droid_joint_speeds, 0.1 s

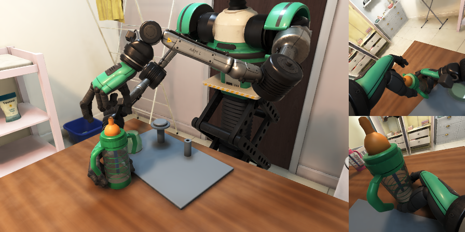R joints 52 12 -48 61 -118 30 -142, 659 60 23, 2 79 -62, 100 -1 1, 71, tips 16 3 124, 24 88 126, 6 89 125, -10 42 57, -22 41 52. L joints 78 22 -54 78 52 -75 28, 648 46 205, 0 -10 -100, -95 31 -3, 83, tips 15 2 125, 24 -95 126, 6 -96 126, -10 -42 63, -22 -40 56. Torso joints 240. Base. Camera 920 578 461, -62 -66 -42, -73 69 -1

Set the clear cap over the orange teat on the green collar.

[-0.04, 0.26, 0.06, 0.24, 0.15, 0.10, -0.06, 0.13, -0.002, 0.010, 0.001, 0.001, -0.014, 0.001, 0.000, -0.010, 0.000, -0.009, 0.025, 0.017, 0.012, -0.014, 0.038, -0.09, 0.02, 0.02, 0.20, -0.10, -0.03, 0.36, 0.15, 0.000, 0.000, 0.000, 0.000, 0.000, 0.000, 0.000, 0.000, 0.000, 0.000, 0.000, 0.000, 0.000, 0.000, 0.000, 0.000, 0.000, 0.000, 0.00]
